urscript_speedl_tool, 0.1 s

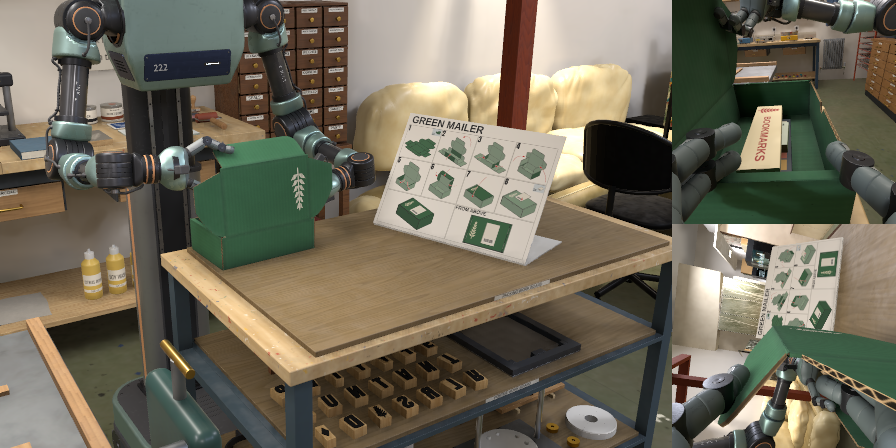R -229 406 1507, 90 8 43, 4 96 -26, 48, tips 0 -35 146, 12 28 146, -12 32 147. L -118 538 1671, -79 19 -58, -57 11 81, 64, tips 0 41 145, 12 -40 147, -12 -41 146. Base. Camera 636, 0 33 94, 100 0 0

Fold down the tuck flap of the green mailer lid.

speedl(in_tool([-0.048, 0.084, -0.004, -0.01, -0.01, -0.48]), a=5) # right
rq_move(160) # right
set_thumb([0.000, 0.000, 0.000]) # right
set_index([0.000, 0.000, 0.000]) # right
set_middle([0.000, 0.000, 0.000]) # right
speedl(in_tool([0.000, 0.000, 0.000, 0.00, 0.00, 0.00]), a=5) # left
rq_move(114) # left
set_thumb([0.000, 0.000, 0.000]) # left
set_index([0.000, 0.000, 0.000]) # left
set_middle([0.000, 0.000, 0.000]) # left
set_base([0.000, 0.000, 0.00])
